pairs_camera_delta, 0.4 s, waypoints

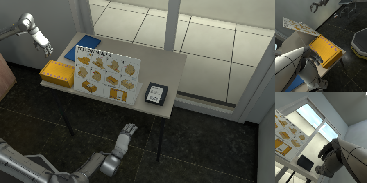R -37 210 1363, 44 -32 84, 23 -87 -45, 27, tips 15 29 134, 25 73 136, 7 73 135, -11 73 132. L -639 -265 1675, -23 50 84, -86 -51 7, 59, tips 12 -13 134, 25 -88 136, 7 -89 135, -12 -89 131. Base. Camera 2090, -1 -61 -79

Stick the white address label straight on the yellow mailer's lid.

R: position x=+0 y=+0 z=+0 rotation rx=+0.0 ry=-0.1 rz=+0.0 grip=-1 thumb thumb_x=+0 thumb_y=-1 thumb_z=+0 index index_x=+0 index_y=-1 index_z=+0 middle middle_x=+0 middle_y=+0 middle_z=+0 ring ring_x=+0 ring_y=+1 ring_z=+0 | L: position x=+0 y=+0 z=+0 grip=-1 thumb thumb_x=+0 thumb_y=+0 thumb_z=+0 index index_x=+0 index_y=+0 index_z=+0 middle middle_x=+0 middle_y=+0 middle_z=+0 | base forward=+7 left=-85 turn_left=+6.3
